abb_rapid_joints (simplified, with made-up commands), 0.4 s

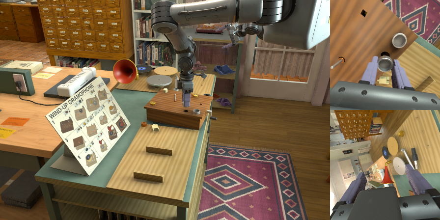R joints 1 54 -33 132 18 -59 131, 505 -258 345, 88 -2 -47, -47 -7 -88, 94. L joints 84 36 -124 106 -55 -14 -154, 393 202 142, 0 0 -100, -76 65 0, 34. Torso joints 654. Base. Camera -389 1195 798, 60 -64 -49, -73 -68 -1
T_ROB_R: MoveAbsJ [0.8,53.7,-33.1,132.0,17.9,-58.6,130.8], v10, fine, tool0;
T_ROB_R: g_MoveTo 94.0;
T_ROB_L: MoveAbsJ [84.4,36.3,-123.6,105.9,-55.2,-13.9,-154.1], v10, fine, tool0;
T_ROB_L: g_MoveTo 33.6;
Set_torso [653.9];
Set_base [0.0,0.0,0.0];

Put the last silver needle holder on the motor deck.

T_ROB_R: MoveAbsJ [0.8,53.6,-33.2,132.0,18.0,-58.6,130.7], v10, fine, tool0;
T_ROB_L: MoveAbsJ [81.6,35.1,-124.3,102.6,-52.8,-14.7,-156.0], v80, fine, tool0;
T_ROB_L: g_MoveTo 0.4;
Set_base [-0.1,0.1,0.0];
